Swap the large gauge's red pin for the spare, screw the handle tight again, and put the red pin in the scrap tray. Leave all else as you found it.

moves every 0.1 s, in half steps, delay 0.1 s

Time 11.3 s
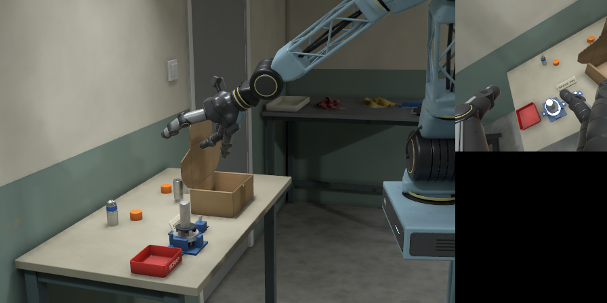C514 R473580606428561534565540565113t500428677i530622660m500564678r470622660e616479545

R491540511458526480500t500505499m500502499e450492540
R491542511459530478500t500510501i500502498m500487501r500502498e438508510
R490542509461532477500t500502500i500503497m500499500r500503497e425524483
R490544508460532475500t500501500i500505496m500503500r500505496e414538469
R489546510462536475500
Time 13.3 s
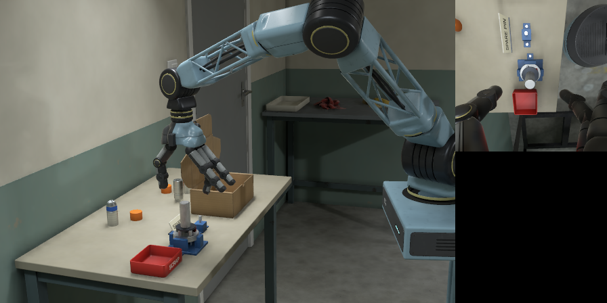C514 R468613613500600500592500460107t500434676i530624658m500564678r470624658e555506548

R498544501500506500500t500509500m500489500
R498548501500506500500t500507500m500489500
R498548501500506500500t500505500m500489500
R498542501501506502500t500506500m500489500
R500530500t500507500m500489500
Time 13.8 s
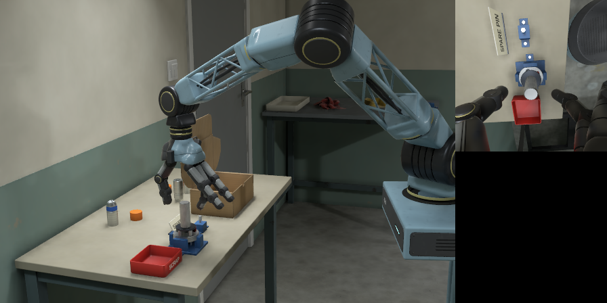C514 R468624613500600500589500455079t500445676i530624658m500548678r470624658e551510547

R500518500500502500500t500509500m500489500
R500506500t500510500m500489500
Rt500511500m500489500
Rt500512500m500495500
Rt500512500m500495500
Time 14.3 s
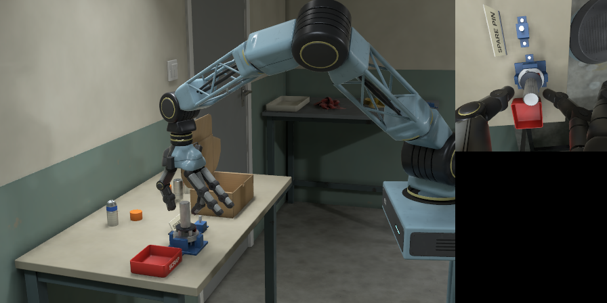C514 R468627613500600500589500454050t500458676i530624658m500531678r470624658e549512547

Rt500512500m500493500
Rt500512500m500494500
Rt500512500m500495500
Rt500506500m500495500
Rt500501500m500498500
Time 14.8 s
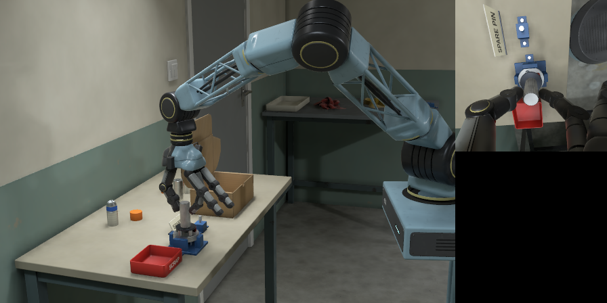C514 R468627613500600500589500454026t500475676i530624658m500524678r470624658e549512547

Rt500507497i500499501m500488496r500499501
Rt500515494i500495504m500477490r500495504
Rt500523490i500492507m500466483r500492507
R500498500500496500500t500525489i500492506m500464482r500492506
R500498500500476500500t500526489i500492506m500463481r500492506
R500498500500456500500i500492506r500492506
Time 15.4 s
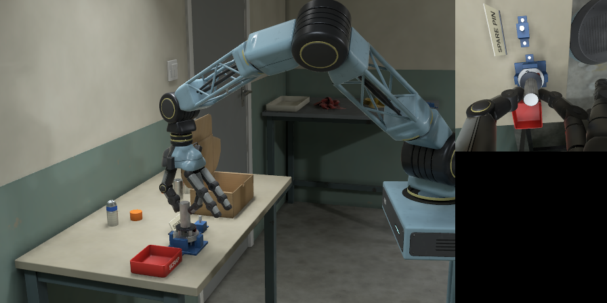C514 R468628613500600500590500456021t500477675i530615665m500521677r470615665e549512547

R500498500500456500500i500492505r500492505
R500498500500468500500i500493504r500493504e505490509
R500498500500484500500
Ri500494503m500462481r500494503
Ri500493504r500493504
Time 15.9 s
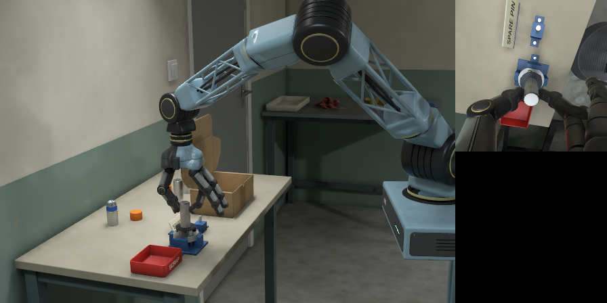C514 R467628613500600500598500482021t500477675i530605671m500521677r470605671e550509550

hold
Ri500495502r500495502
hold
hold
R502496499i500498501r500498501
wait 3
R500496500500462500500
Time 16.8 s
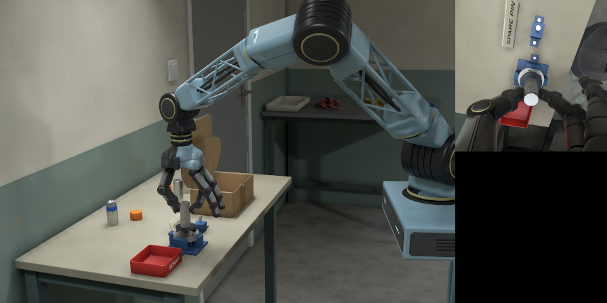C514 R468628613500600500598500482021t500477675i530595676m500521677r470595676e550509550

R500496500500422500500
R500496500500400500500
R500496500501398502500
R500496500498398501500e513470544
R501496502498398501500
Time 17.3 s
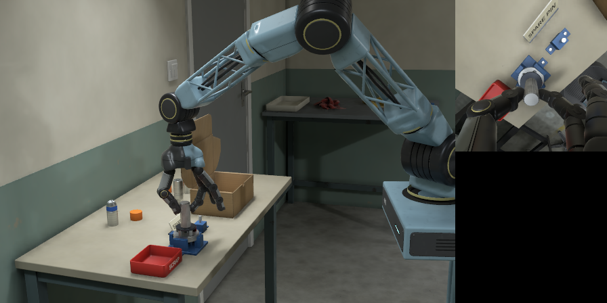C514 R468628613500600500591500542021t500477675i530595676m500521677r470595676e552503558

R500498500500398500500
R500498500500400500500
R500498500500400500500
R500498500500398500500
R501498502498398501500
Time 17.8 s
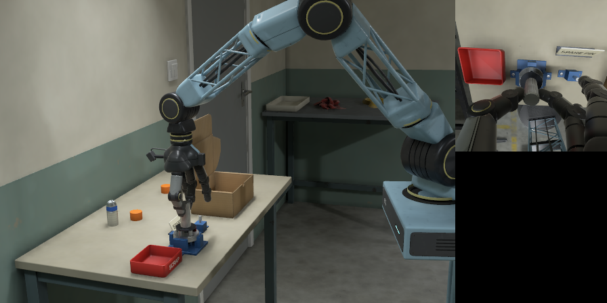C514 R468627613500600500524500597021t500477675i530595676m500521677r470595676e555497569

R501498502498398501500
R500498500500398500500e509486539
R500498500500398500500
R500498500500398500500
R501498502500398500500
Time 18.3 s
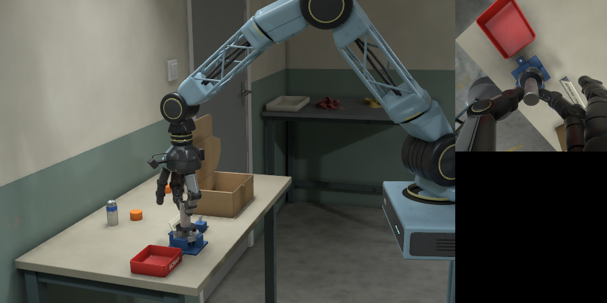C514 R468627613500600500438500579021t500477675i530595676m500521677r470595676e557493581

R500498500500398500500
R500498500500398500500
R500498500499400498500e505494534
R500498500499400498500
R500498500500398500500
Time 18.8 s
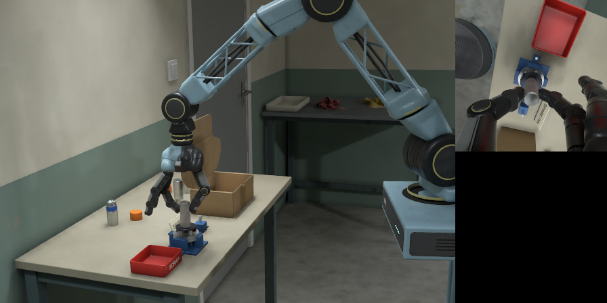C514 R468627613500600500400500500021t500477675i530595676m500521677r470595676e559490591

R500498500498398501500
R500498500500400500500
R500498500500402500500
R500498500500402500500
R500498500500402500500e503500528
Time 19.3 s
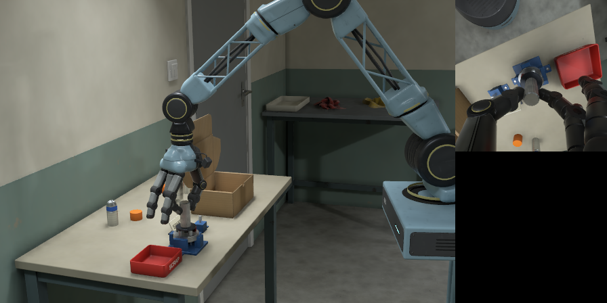C514 R468627613500600500437500422021t500477675i530595676m500521677r470595676e560489601

R500498500500402500500
R500498500500404500500
R500498500500404500500
R500498500500402500500
R500498500500398500500
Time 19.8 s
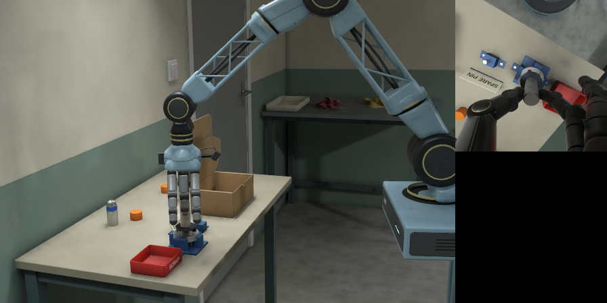C514 R468627613500600500518500402021t500477675i530595676m500521677r470595676e561489609

R500498500500398500500
R502498499500398500500t500523490m500463482
R502498499500412500500t500512496m500481493
R500498500500434500500t500501500m500500501
R500498500500462500500t500499500m500501500
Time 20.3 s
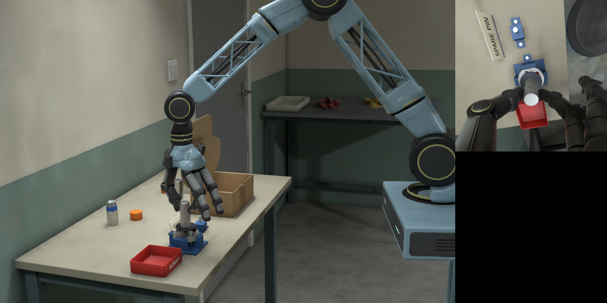C514 R468627613500600500587500450021t500477675i530595676m500521678r470595676e562491619

R500500500500484500500
Rt500500499m500500499
R502500499t500499499m500500499
Rt500496500i500504498m500504500r500504498
Rt500495500i500516491m500505500r500516491
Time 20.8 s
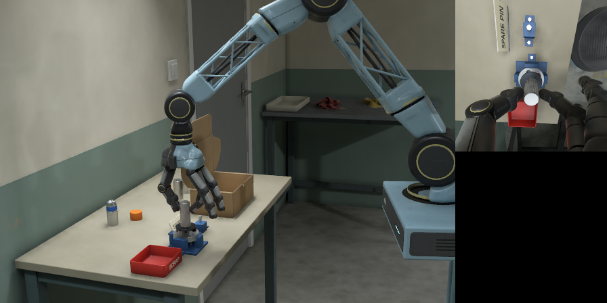C514 R468627613500600500594500466026t500475675i530595676m500524678r470595676e562491621

R500500500t500495500i500517491m500503500r500517491
R500500500500510500500t500498500i500516490r500516490
R500498500500544500500i500515489r500515489e498494475
R500498500500578500500i500512491r500512491
R499498498500596500500i500508493r500508493
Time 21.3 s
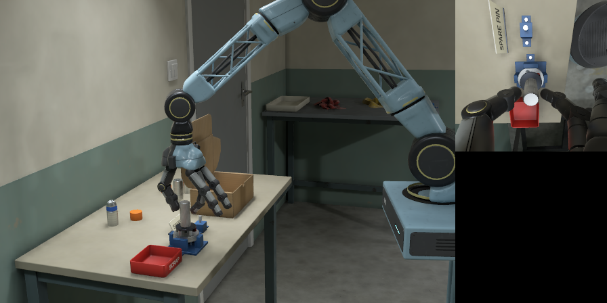C514 R468627613500600500589500455035t500470676i530616664m500528678r470616664e562491619

R500500500500600500500
R501498502500600500500i500502498r500502498
R500498500502600499500
R500500500502600499500
R500500500500600500500
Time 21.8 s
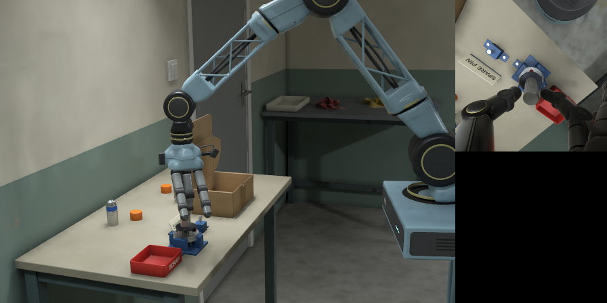C514 R468626613500600500523500403035t500470676i530624657m500528678r470624657e561489610

R500500500500600500500
R500500500500600500500
R499502498500600500500e494502458
R502500499500600500500
R502498499500600500500
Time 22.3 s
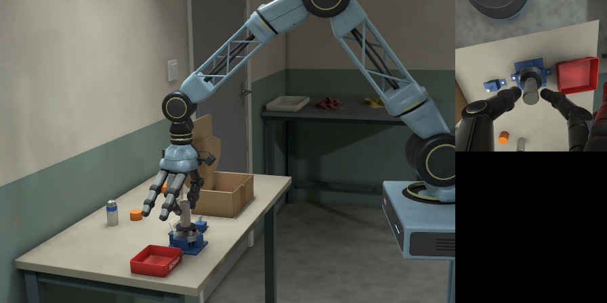C514 R467627613500600500439500421035t500470676i530625657m500528678r470625657e560489601

R501500502500600500500
R501500502500598500500
R500500500500598500500
R499500498500600500500
R499500498500600500500
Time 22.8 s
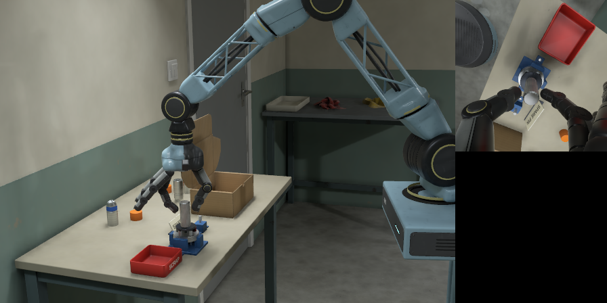C514 R468627613500600500400500497035t500470676i530625657m500528678r470625657e559490592

R500500500500600500500e491510454
R500500500500600500500
R500500500500600500500
R500500500500598500500
R501500502500598500500
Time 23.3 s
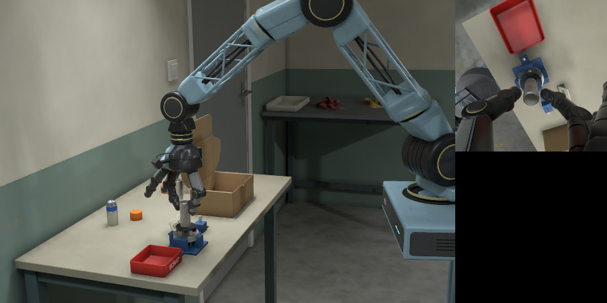C514 R467627613500600499435500576035t500470676i530625657m500528678r470625657e557492581

R500502500500600500500
R500500500500600500500
R502500499500600500500
R499500498500600500500e489524449
R500500500500600500500
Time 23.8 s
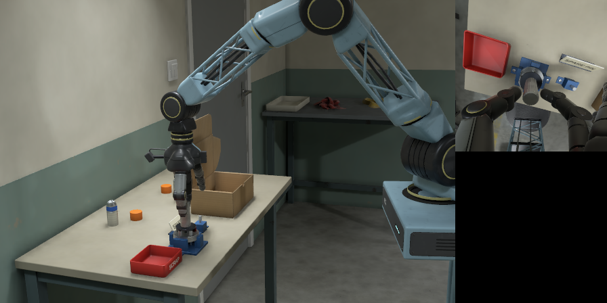C514 R468627613500600500518501598035t500470676i530625657m500528678r470625657e555496571

R500500500500600500500
R501500502500600500500
R500502500500600500500
R499502498499598498500
R500500500500598500500
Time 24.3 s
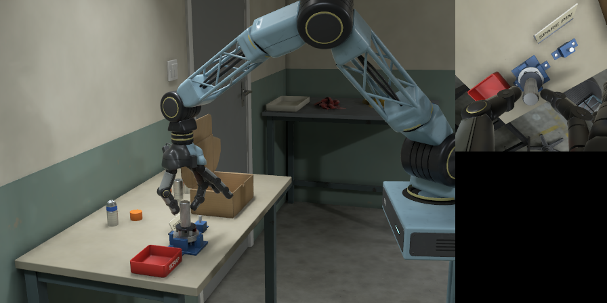C514 R468627613499600500588501547035t500470676i530625657m500528678r470625657e553502559

R501500502500600500500e486538450
R500500500500598500500t500501500
R499502498500580500500t500504500m500496500
R500500500500556500500t500508500m500492500
R501500502500530500500m500494500
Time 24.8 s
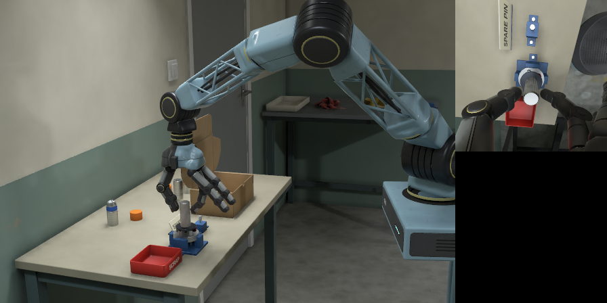C514 R467627613500600500594500466033t500471676i530625657m500527678r470625657e550511548

Rt500506499i500498502m500492498r500498502
Rt500514495i500494505m500478491r500494505
Rt500522490i500493506m500465482r500493506
Rt500524489i500492506m500463481r500492506
Rt500525489i500492506m500462481r500492506
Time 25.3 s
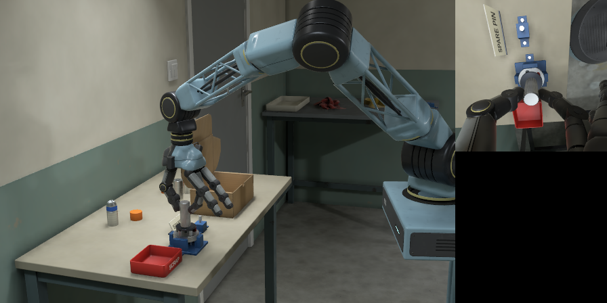C514 R468627613500600500589500454021t500477675i530620661m500521677r470620661e550512546

R500498500500482500500i500492506r500492506
R500498500500446500500i500492505r500492505
R501498502500414500500i500492505r500492505
R501498502500400500500i500492505r500492505
R501498502500398500500i500492505r500492505e511468541
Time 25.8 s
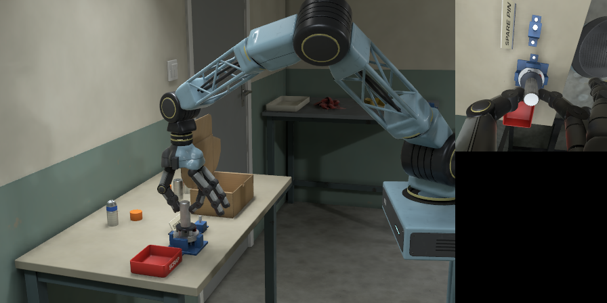C514 R468627613500600500599500485021t500477675i530608669m500521677r470608669e551508551

R500498500500400500500i500492504r500492504
R500498500500400500500
R501498502500400500500t500524490i500495502r500495502
R501498502500400500500
R501498502500400500500
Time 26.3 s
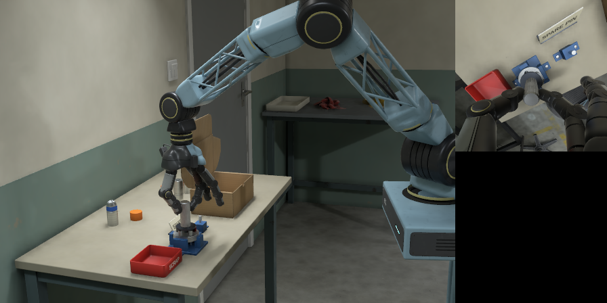C514 R468627613500600500573500568021t500477675i530597675m500521677r470597675e553501562

R500498500500400500500
R500498500500400500500
R500498500500400500500
R500498500500400500500e509484539
R501498502500400500500
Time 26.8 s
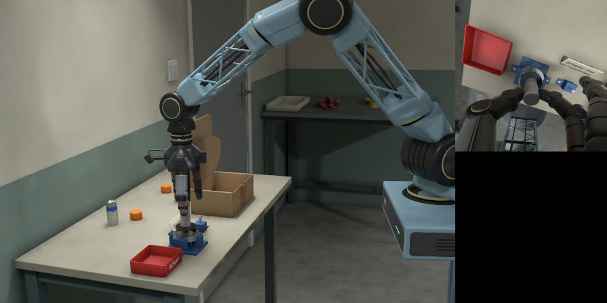C514 R468627613500600500494500600021t500477675i530596676m500521677r470596676e556495574

R500498500500400500500
R500498500498400501500
R500498500498400501500
R500498500500400500500
R500498500500400500500e504494532
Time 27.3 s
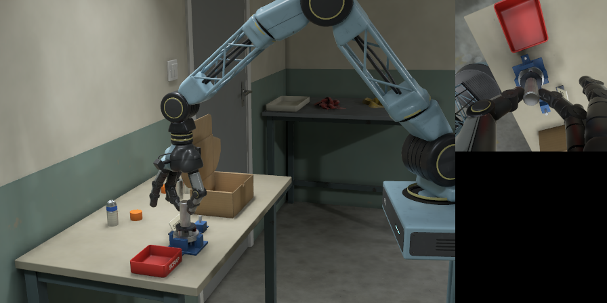C514 R468627613500600500419500558021t500477675i530596676m500521677r470596676e558492585

R500498500500400500500
R500498500500400500500
R500498500500400500500
R500498500500400500500
R500498500500400500500
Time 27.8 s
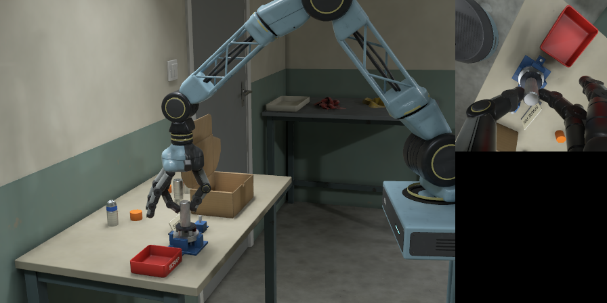C514 R468627613500600500404500473021t500477675i530596676m500521677r470596676e559490594

R500498500500400500500
R500498500499400498500
R500498500499400498500
R500498500500400500500
R502498499500400500500e506500530
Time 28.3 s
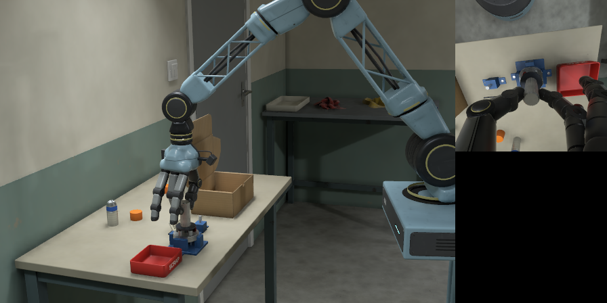C514 R467627613500600500460500408021t500477675i530596676m500521677r470596676e560489604

R502498499500400500500
R500498500500400500500
R500498500500400500500
R500498500500400500500
R500498500500400500500
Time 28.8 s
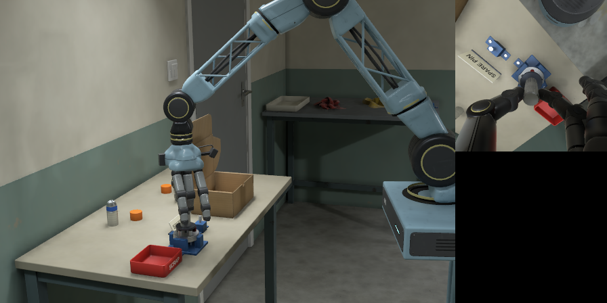C514 R467627613500600500546500411021t500477675i530596676m500521677r470596676e561490612

R500498500500406500500t500516494m500474490
R500498500500426500500t500504499m500494498
R500498500500450500500t500499500m500499500e502500514
R500500500500476500500m500500499
R502500499t500499499m500500499
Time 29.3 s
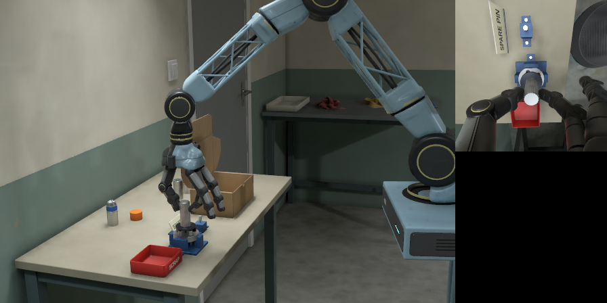C514 R467626613500600500593500463024t500476675i530596676m500523678r470596676e562491620

hold
Rt500497500m500503500
R500500500t500497500
Rt500497500
Ri500511494r500511494
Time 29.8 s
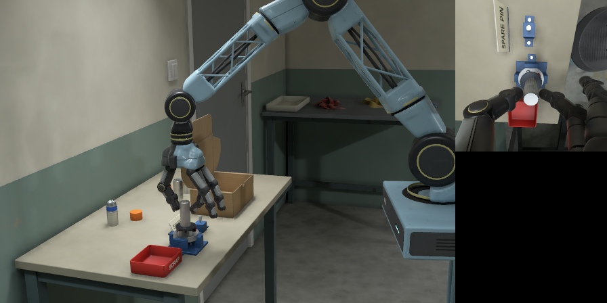C514 R468626613500600500594500466030t500472675i530596676m500526677r470596676e562491620

R500502500i500519489m500501500r500519489
Rt500499501i500520488m500502501r500520488
Ri500517489r500517489
Ri500511492r500511492
Ri500507495r500507495
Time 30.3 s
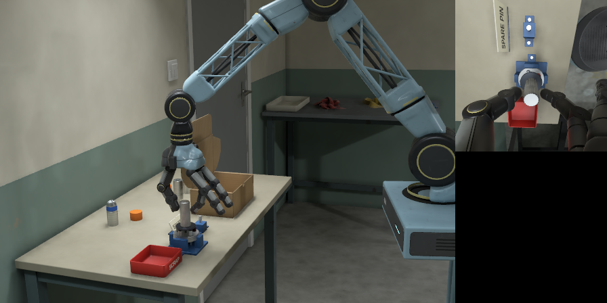C514 R468627613500600500594500466034t500470676i530620661m500528678r470620661e562491620

R500500500500528500500i500503497r500503497
R500500500500566500500
R500498500500592500500i500502498r500502498
R500498500500600500500i500503497r500503497
R500500500500602500500i500505496r500505496
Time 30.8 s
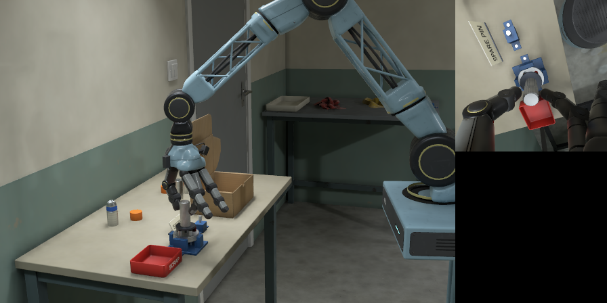C514 R468627613500600500568500427034t500470676i530621660m500528678r470621660e561490616

R500500500500600500500
R500500500500600500500i500503497r500503497
R501500502500600500500e496498457
R501500502500600500500
R500500500500600500500
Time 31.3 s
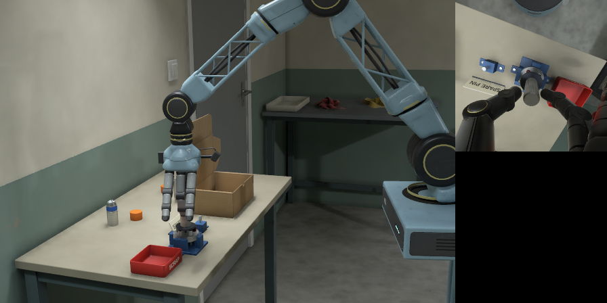C514 R467627613500600500486500401034t500470676i530625657m500528678r470625657e560489607

R500498500500600500500
R500500500500600500500
R501500497500598500500
R502500499500598500500
R500500500500600500500
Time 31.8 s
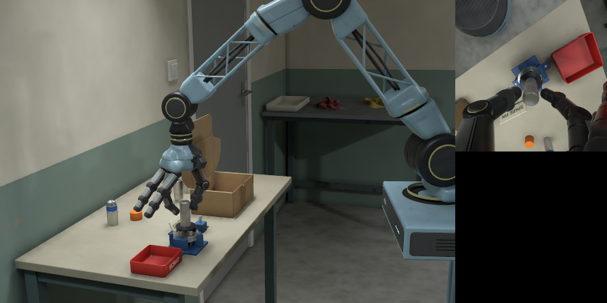C514 R467627613500600499414499448034t500470676i530625657m500528678r470625657e559490598

R500500500500600500500
R500500500500600500500
R500500500500600500500e491508454
R500500500500600500500
R500502500500600500500
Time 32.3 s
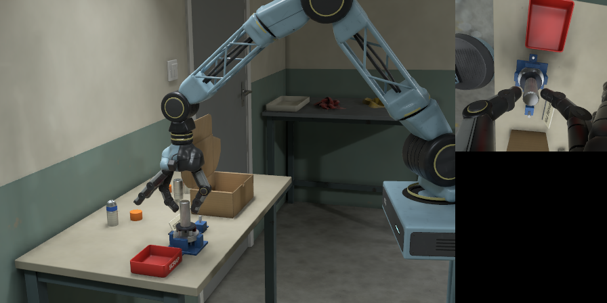C514 R467627613500600499406500534034t500470676i530625657m500528678r470625657e558491588

R500500500500600500500
R500500500500600500500
R499500498500598500500
R502500499500598500500
R501500502500600500500
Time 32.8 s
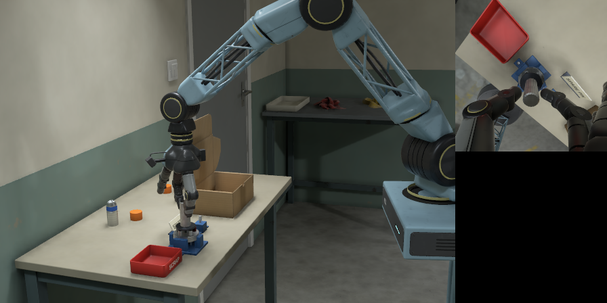C514 R467627613500600500467500594034t500470676i530625657m500528678r470625657e556493578

R500500500500600500500e488520451
R500502500500600500500
R499500498500600500500
R501500502500600500500
R500500500500600500500
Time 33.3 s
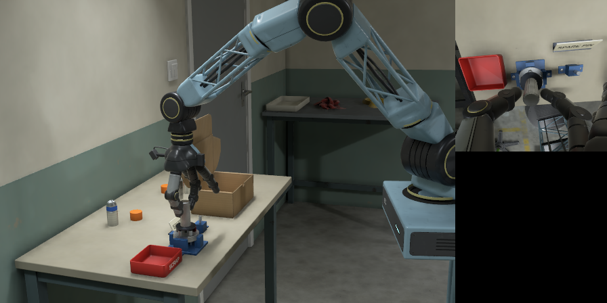C514 R468627613500600500553501585034t500470676i530625657m500528678r470625657e554498566

R500500500500600500500
R500500500500598500500
R500500500500598500500e486536450
R500502500500600500500
R499502498500600500500
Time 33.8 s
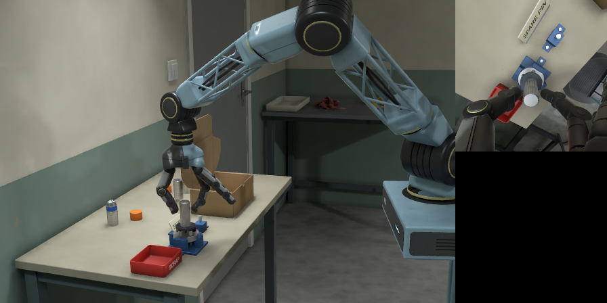C514 R468627613500600500599500513034t500470676i530625657m500528678r470625657e552505555

R501500502500588500500t500504500m500496500
R501500502500566500500t500506500m500494500
R500500500500540500500
R500500500500518500500t500506500m500494500
Rt500501499m500498499
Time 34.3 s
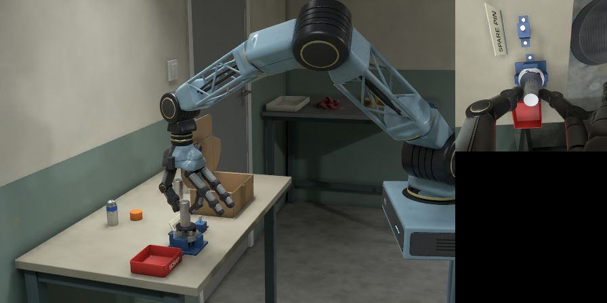C514 R467627613500600500589500454025t500475676i530625657m500524679r470625657e549512546

Rt500510496i500496503m500483493r500496503
Rt500519492i500493506m500470486r500493506
R501500502500480500500t500526489i500492506m500462481r500492506
R501498502500444500500i500492506r500492506
R501498502500414500500t500526489i500492506m500462481r500492506e509472535
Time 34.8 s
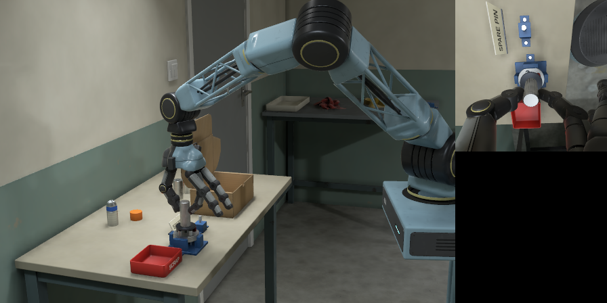C514 R468628613500600500593500462021t500477675i530617663m500521677r470617663e550512547

R500498500500402500500t500525489i500492505r500492505
R500498500500400500500i500492505r500492505
R501498502500400500500i500492505r500492505
R501498502500400500500i500492505r500492505
R500498500500400500500i500492504r500492504
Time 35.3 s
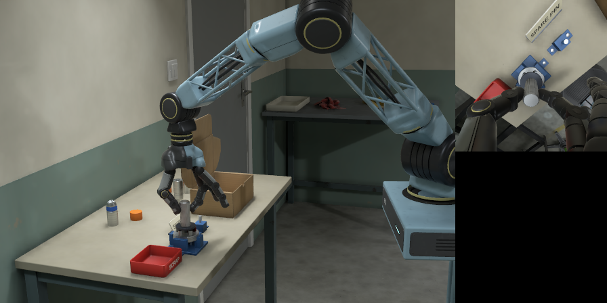C514 R468628613500600500589500546021t500477675i530605671m500521677r470605671e552504557

R498498501500400500500i500491504r500491504
R500498500500400500500e509478541
R500498500500400500500
R500498500500400500500
R500498500500400500500
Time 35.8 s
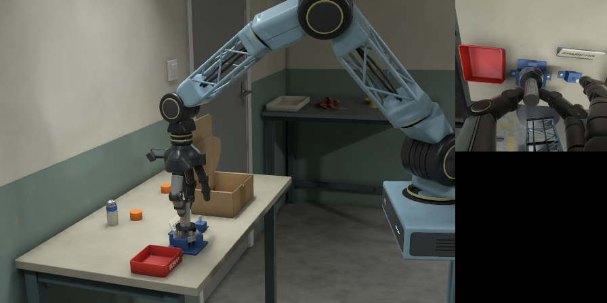C514 R468627613500600500520500598021t500477675i530595675m500521677r470595675e555497569

R500498500500400500500
R500498500500400500500
R498498501498400501500
R498498501498400501500e506488538
R500498500500400500500
